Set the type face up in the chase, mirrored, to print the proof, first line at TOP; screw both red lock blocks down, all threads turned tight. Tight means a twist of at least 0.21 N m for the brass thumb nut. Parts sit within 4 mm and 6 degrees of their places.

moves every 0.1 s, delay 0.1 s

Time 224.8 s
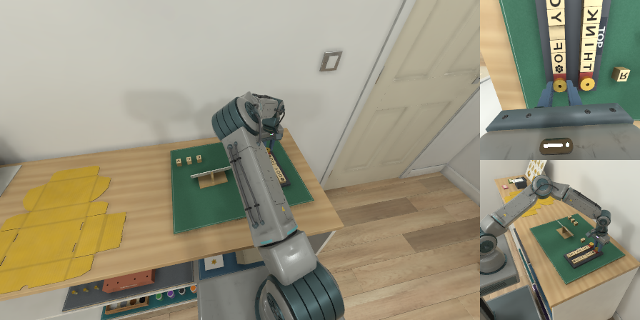C547 R537670428500600501402500479026e502577354

R500500496499531500500
R500500498499512500500
hold
R500500500500496500500
R500500499500476500500
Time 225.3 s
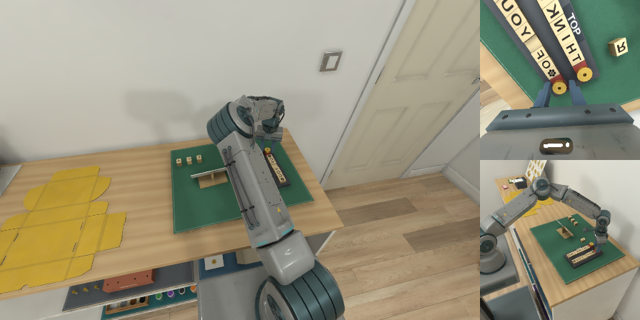C547 R537670427500600500401500516036e500578354

R500500500500456500500
R501500500500446500500
R500499500500444500500e511491499
R501499500500444500500
R500500500500444500500
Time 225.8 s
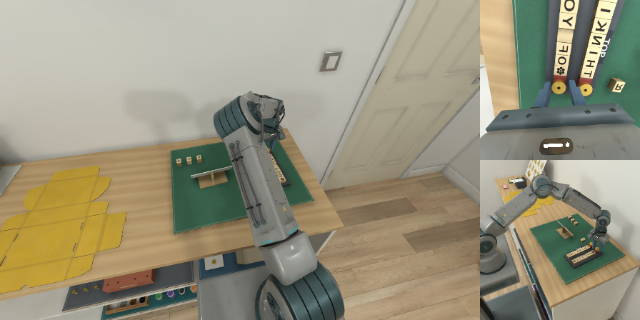C547 R537669427500600500423500436036e506572354

R501500500500445500500
R500500500500445500500
R500500500500444500500
R500500500500444500500
R500499500500444500500
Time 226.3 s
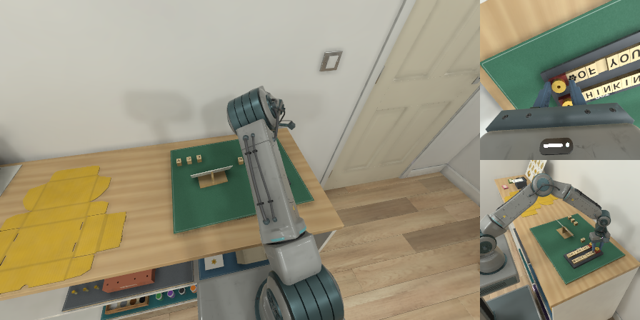C547 R537669427500600500517500401036e515567354

R500499500500445500500e513494500
R500500500500445500500
R500501500500444499500
R500500500500444500500
R500499500500445500500
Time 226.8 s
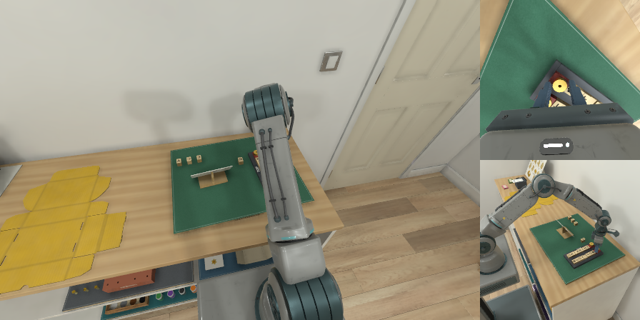C547 R537670427500600500594500465036e523564353

R500499500500445500500
R500500500500444499500
R500500500500444499500
R500500500499445500500
R500500500499445500500
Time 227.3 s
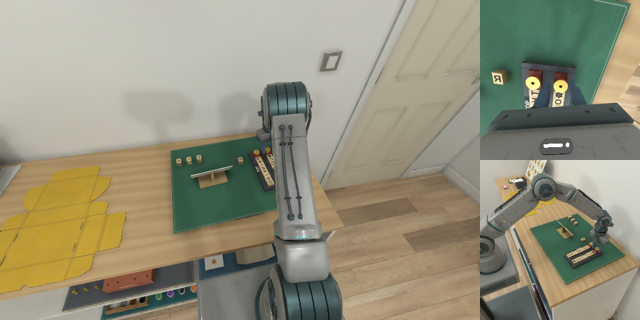C547 R537670427500600500578500563036e533563353

R500500500500444500500
R500500500500444500500
R501500500500445500500
R500500500500445500500e514501500
R500500499500448500500
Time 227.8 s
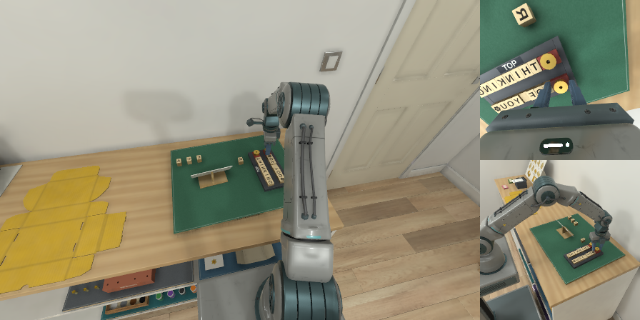C547 R537670428500600500485500599036e542563353

R500500499500467500500
hold
hold
hold
R500500500500523500488
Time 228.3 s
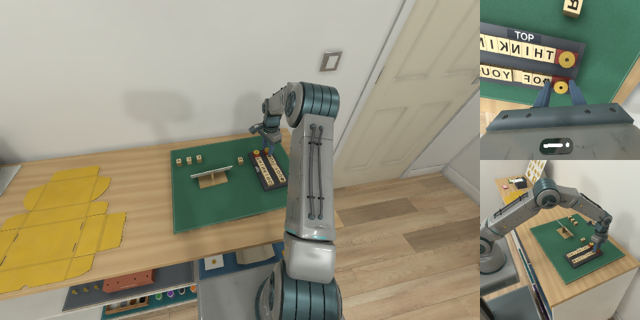C547 R537670427500600500448500585036e545563353

R500500500500546500500
R499499501500555500500
R499499501500556500500
R500500500500556500500
R500500498500556500500
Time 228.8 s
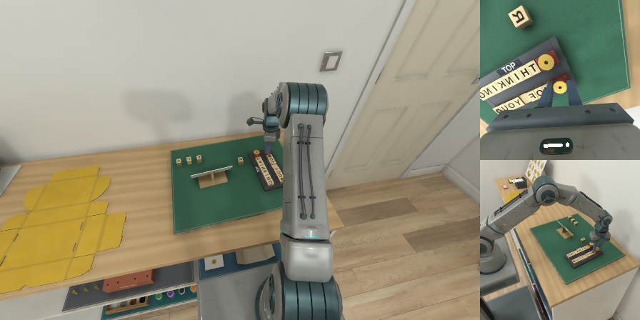C547 R537670428500600500530500595026e536563353

R500500498500555500500
R500500498500555500497
R500500498500556500500
R499500497500556501500
R499500497499556501500e479504500
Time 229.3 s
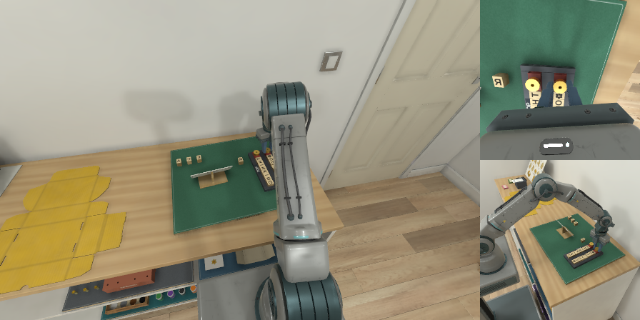C547 R537670428500600501598500522026e527563353

R499500497499556501500
R499500497499556500500
R499500498499553500500
R499500498499540500500
R499500498499526500500
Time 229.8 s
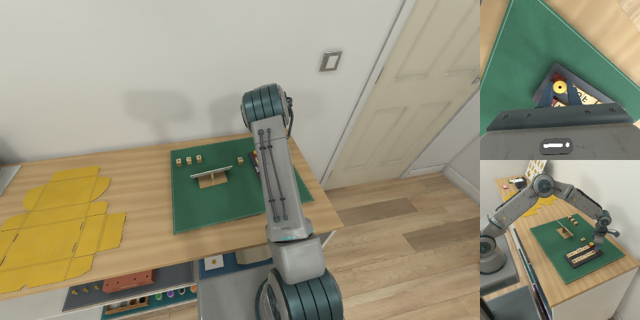C547 R537670428500600501571500430026e518566353

R499500498500520500500
R499500498500518501500
R499500498499518501500
R499500498499521500500
R498500498500533500500
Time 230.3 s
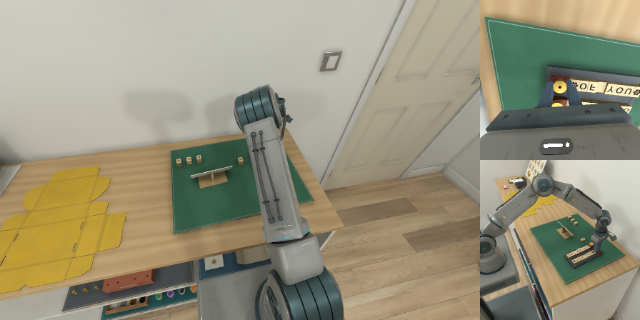C547 R537670428500600500539500408026e515567353

R498500498500547501500
R498501498499554501500
R499501498499556501500
R499501498500556500500
R499501498500555500500e483512501
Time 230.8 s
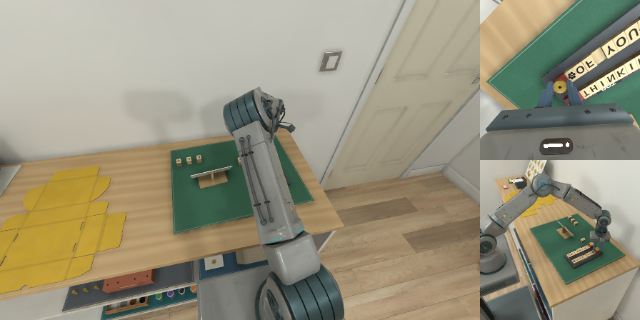C547 R537670428500600500452500412026e508571354

R499501498499555501500
R498501498499556501500
R498501498499556500500
R499501498500552500510
R499501498500533500500
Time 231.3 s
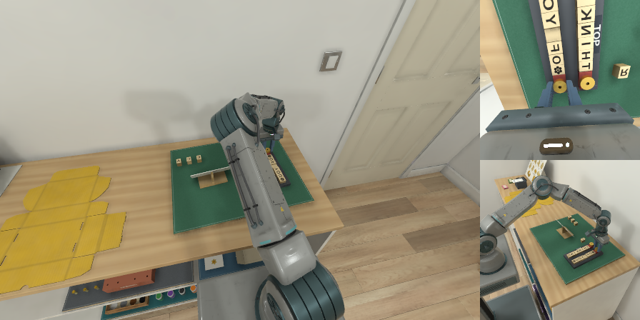C547 R537670428500600500400500496026e501577354

hold
R500500500
R500500500499496500500
R500500500500477500500
R501500500500456500500e508493500
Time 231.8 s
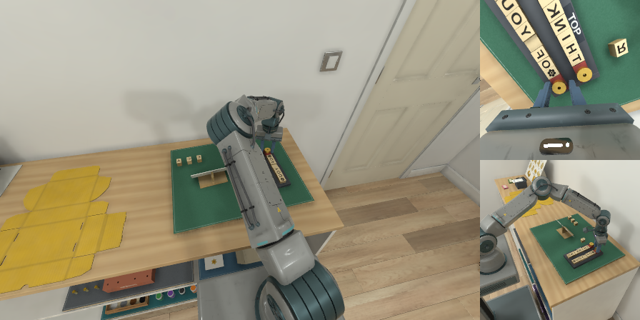C547 R537670428500600500400500510036e501577354

R501500500500446500500
R500500500500444500500
R500499500500444500500
R500500499500444500500
R500500500500445500500
